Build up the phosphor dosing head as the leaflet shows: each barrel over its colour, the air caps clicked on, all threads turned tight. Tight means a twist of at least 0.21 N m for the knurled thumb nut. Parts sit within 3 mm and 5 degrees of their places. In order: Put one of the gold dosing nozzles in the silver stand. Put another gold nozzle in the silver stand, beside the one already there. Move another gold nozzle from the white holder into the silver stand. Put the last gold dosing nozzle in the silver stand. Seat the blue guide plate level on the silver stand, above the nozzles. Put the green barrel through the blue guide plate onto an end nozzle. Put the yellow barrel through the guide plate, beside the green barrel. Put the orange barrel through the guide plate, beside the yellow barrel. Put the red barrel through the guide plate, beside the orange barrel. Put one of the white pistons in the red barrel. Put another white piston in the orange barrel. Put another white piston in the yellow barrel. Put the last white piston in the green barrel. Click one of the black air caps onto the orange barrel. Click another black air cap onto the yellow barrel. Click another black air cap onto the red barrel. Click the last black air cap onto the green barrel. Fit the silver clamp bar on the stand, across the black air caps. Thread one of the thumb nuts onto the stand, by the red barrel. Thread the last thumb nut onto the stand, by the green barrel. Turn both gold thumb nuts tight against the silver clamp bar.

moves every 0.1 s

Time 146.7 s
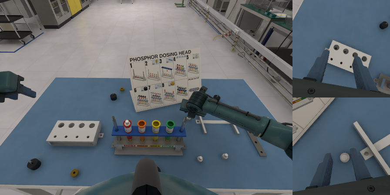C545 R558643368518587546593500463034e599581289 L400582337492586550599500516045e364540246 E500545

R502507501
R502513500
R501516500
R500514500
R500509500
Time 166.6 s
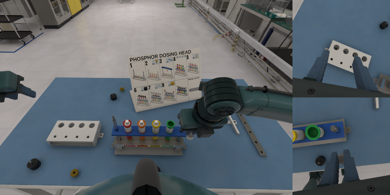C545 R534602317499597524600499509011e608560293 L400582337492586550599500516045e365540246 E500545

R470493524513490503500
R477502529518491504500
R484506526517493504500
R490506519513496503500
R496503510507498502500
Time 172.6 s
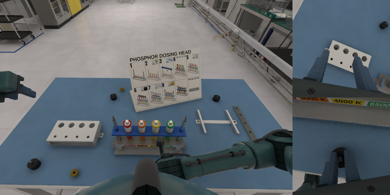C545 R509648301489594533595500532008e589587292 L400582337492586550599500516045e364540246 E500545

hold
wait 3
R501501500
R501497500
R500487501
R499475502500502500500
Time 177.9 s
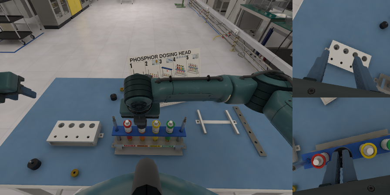C545 R496605331501593536600500497006e570556314 L400582337492586550599500516045e364541247 E500545

R501496500
R500495500
hold
hold
hold
R500502500
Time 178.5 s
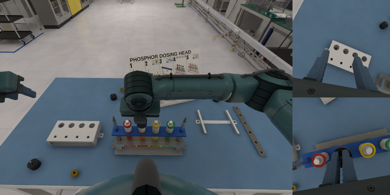C545 R496604331501594534600500497006e570556314 L400582337492586550599500516045e364540246 E500545

R500505500500500500515
hold
R500502500
hold
R500500500 L501501501500500500486
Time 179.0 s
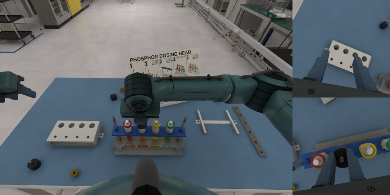C545 R496605331501594534600500497021e570556314 L400582337492586550599500516045e364540246 E500545

R500496499 L504504505
R500491500 L508509512501501500500
R501483500 L514517522
R504477500 L519524530502502500500
R513475500501500500500 L524529536502503500500e510491542
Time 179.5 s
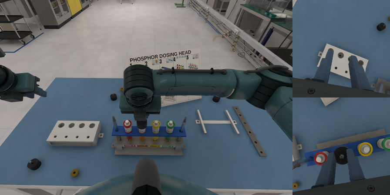C545 R497598330501594534600500497021e571553314 L405589346493586551599500514031e366539256 E500545

R524477501501501500500 L527531540503503500500e514492547
R537482502502502500500 L528531542504503500500e519496550
R548487503502502500500 L529532542503503500500
R554489504503502500500 L528532541503503500500
R557491504503503499500 L528532541503503500500
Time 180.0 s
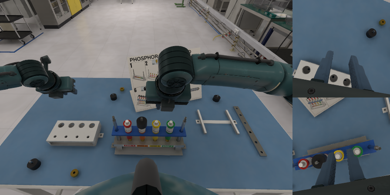C545 R517589331502593538600500494021e590548308 L420606367495583555600500509031e376537282 E500545

R557492503502503499500 L528532542504503500500
R556492503502503500522 L528532542504503500500
R557493503503502500500 L528532542503504500500
R557494503503502499500 L528531542503503500500
R557496503502503499500 L528532542504503500500
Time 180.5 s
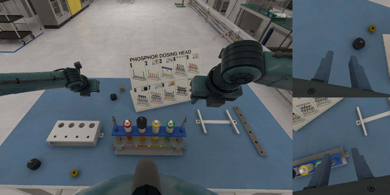C545 R548584333504590542599500490043e616546288 L435623389499580560600499503031e395547302 E500545

R557497504502503499500 L527532542504503501500
R558497504503503499500 L525529539503503501500
R558497503503502500500 L523525535503502500500
R558498503503502500500 L516518526503502500500
R557497504503503499500 L510512517
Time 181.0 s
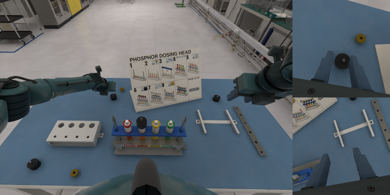C545 R575583334506589546599500486043e631544260 L447637406501578563600500498031e419560312 E500545

R552498503502503499500 L504505509
R546498502502502500500 L502502503501500500500
R535498502502501500500
R523499501
R511500501501501499500
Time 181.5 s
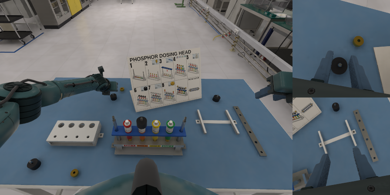C545 R600582335509587549598500482043e634541244 L449639410502577564600500498031e423563312 E500545

hold
hold
hold
hold
L501504499
L502509498
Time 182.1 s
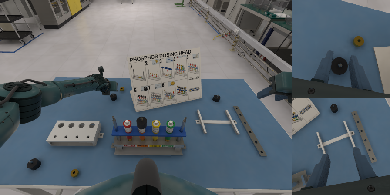C545 R601582335510586549598500482043e634541244 L449640409502577564600500498031e423563312 E500545

L502515498
L501518499
L500516499
L500511499
L499505500
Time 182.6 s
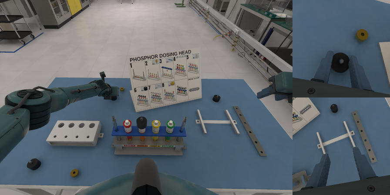C545 R601582335510586549598500482043e634541244 L450647409502577564600500498031e427568311 E500545

hold
hold
L501501500500500500469
hold
hold
hold
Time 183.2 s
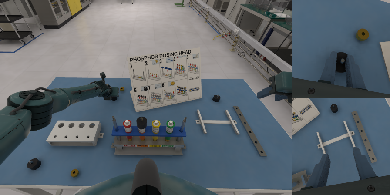C545 R601582335510586549598500482043e634541244 L450648409501576564600500498018e428568311 E500545

hold
hold
hold
hold
L500497500
L500492498
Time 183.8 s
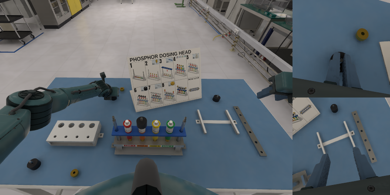C545 R601582335510586549598500482043e634541244 L450647408502577564600500498007e427568311 E500545

L500483493e480480501
L500477485
L504472476499501499500
L510470469498502498500
L521470467498504498500
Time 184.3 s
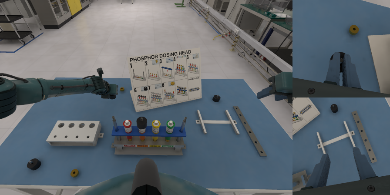C545 R601582335509586549598500482043e634541244 L453634398504577564600499496007e412556310 E500545

L531472469497506497500
L539474471496508496500
L543474472496509496500
L544473471497510496500
L543471470497511496500
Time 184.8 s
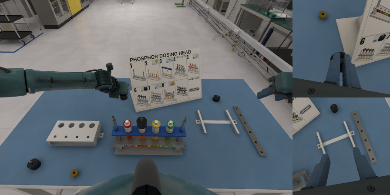C545 R601582335510586549598500482043e634541244 L473619382518580558598492481007e407547309 E500545

L540469469497512497500e499480501
L537468467498512497500e499479500
L533468465499513498500
L530466464500513498500
L527467462500513499500
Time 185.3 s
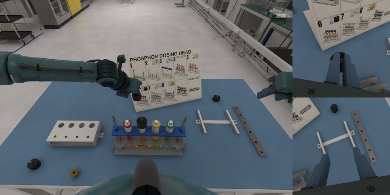C545 R601582335509586549598500482043e634541244 L491602363534580550590487459007e406537309 E500545

L525466460501514500500
L521466458502515500500
L518467456502515501500
L514467455504515502500
L510469455505515502500
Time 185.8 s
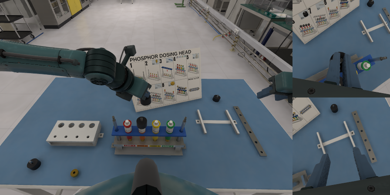C545 R601582335509586549598500482043e634541244 L500584340545578544576492436007e403527306 E500545

L506475456505515502500e492480490
L504484459505514503500e495483492
L502501468504510503500e498497498
L501519478503507502500e500510503
L500533489501504501500
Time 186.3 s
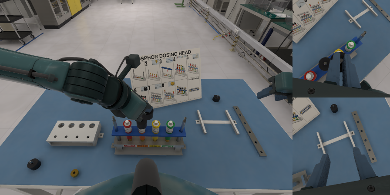C545 R601582335509586549598500482043e634541244 L502584323550577541563500422007e401523303 E500545

L500539496
L500533499
L500522500
L500510500
L500503500
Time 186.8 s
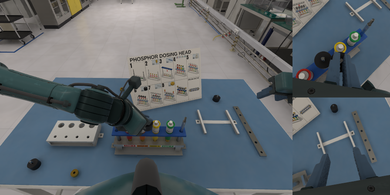C545 R601582335510586549598500482043e634541244 L502596323550577540562500422007e402533306 E500545

hold
hold
L504500504
L509500508
L514501512
L517502515
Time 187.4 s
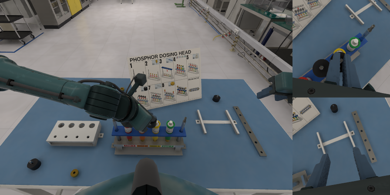C545 R601582335510586549598500482043e634541244 L506597327550577540562500422007e405533308 E500545

L515505513
L511507509
L505508505
L502507501
L500504500
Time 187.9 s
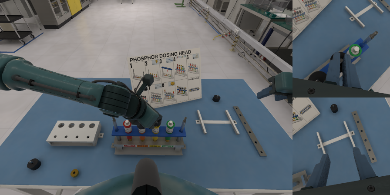C545 R601582335510586549598500482043e634541244 L510600330550577540562500422007e411535311 E500545

hold
hold
L500501500
L500503500
L500506500
L500508500
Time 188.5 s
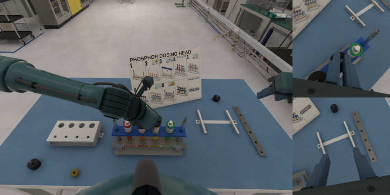C545 R601582335510586549598500482043e634541244 L510602330550577540562500422007e411536311 E500545

L500507500
L499506500
hold
hold
R500500501
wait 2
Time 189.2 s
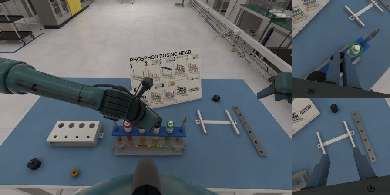C545 R601582335510586549598500482043e634541244 L510602330551576540562499422007e410538311 E500545

L499504502
L498503503
L497503502
L496503499
L498503497
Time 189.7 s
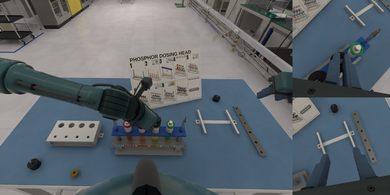C545 R601582335510586549598500482043e634541244 L510602330551576540562500422007e410537311 E500545

L500503497
L502503497
L503503498
L503503501
L503503503
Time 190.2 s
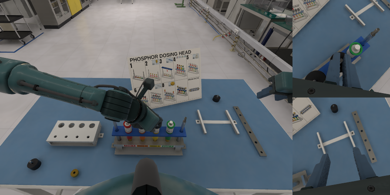C545 R601582335510586549598500482043e634541244 L511603330550577540563500422007e411538311 E500545

L501501505
L497500504
L495499503
L494500500
L495500498
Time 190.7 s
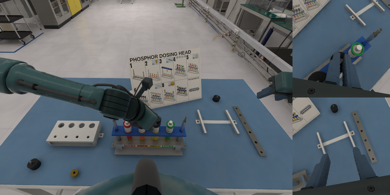C545 R601582335509586549598500482043e634541244 L510603330551577540562499422007e410537311 E500545

L497500496
L500501495
L503501496
L503501500
L501501503
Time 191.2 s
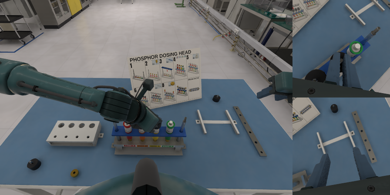C545 R601582335510586549598500482043e634541244 L510603329550577540563500422007e411538311 E500545

L499501503
L499501501
hold
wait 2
L500504500
L500507500
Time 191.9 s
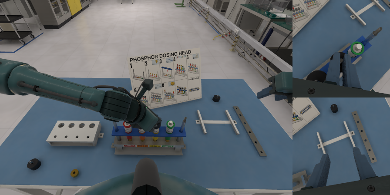C545 R601582335510586549598500482043e634541244 L510604330550577540562500422007e411538311 E500545

L500509500
L499512500
L499512501
hold
hold
L498508501
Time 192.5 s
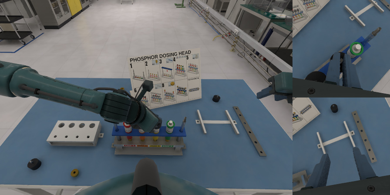C545 R601582335510586550598500482043e634541244 L511604330551575541562500422007e411540311 E500545

L498504501
L498499501
L499495500
hold
hold
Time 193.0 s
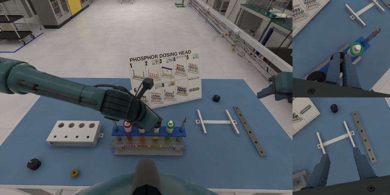C545 R601582335510586549598500482043e634541244 L510603330550577540562500422007e411538311 E500545

L499499500
hold
L499500500
L500503500
L500505500500500500515
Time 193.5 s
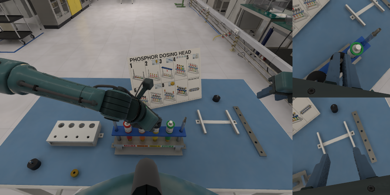C545 R601582335510586549598500482043e634541244 L510604330550577540562500422007e411538311 E500545

L499504500
hold
hold
hold
L501496500
L500492499499499501500
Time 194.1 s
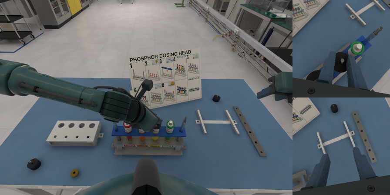C545 R601582335510586549598500482043e634541244 L510604330550577540562500422022e411538311 E500545

L495489493496497504500
L487489486493494507500
L477493479488489512500
L468499473484484515508
L461505473485481514500
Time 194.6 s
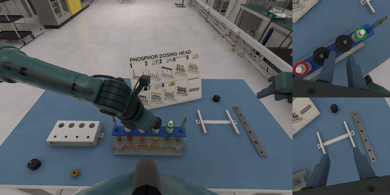C545 R601582335510586549598500482043e634541244 L501600322531589533574499433024e412529310 E500545

L455511478487479510500
L449515486492477506500
L446518492496477503500
L445520495499477501500
L445521497500477500500
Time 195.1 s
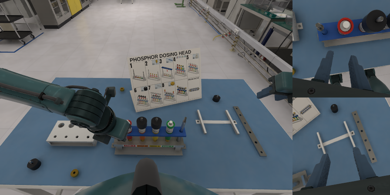C545 R601582335509586549598500482043e634541244 L474607315510595529595500468030e397531303 E500545

L445521497500477500500
L444520497500476500500e463512464
L444520497501476500500
L445520497501477501500
L445520497500477501500
